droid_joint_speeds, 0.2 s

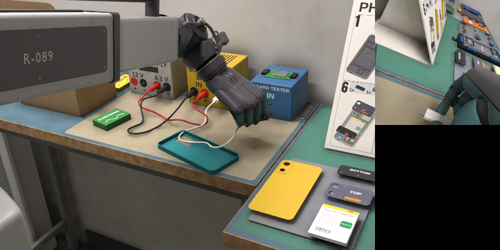R joints -4 75 175 -40 -78 120, 720 -73 38, 23 -4 -97, -20 -98 -1, 0, tips 17 37 104, 19 57 103, 7 32 71, -8 29 64, -17 31 57. Torso joints 715. Base. Camera -91 -433 505, 75 48 -46, 50 -86 -8

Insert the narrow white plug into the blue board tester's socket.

[0.04, -0.06, 0.002, -0.13, 0.67, -0.04, 1.00, 0.000, 0.000, 0.000, 0.000, 0.000, 0.000, 0.000, 0.000, 0.000, 0.000, 0.000, 0.000, 0.000, 0.000, 0.000, 0.000, 0.000, 0.000, 0.00]
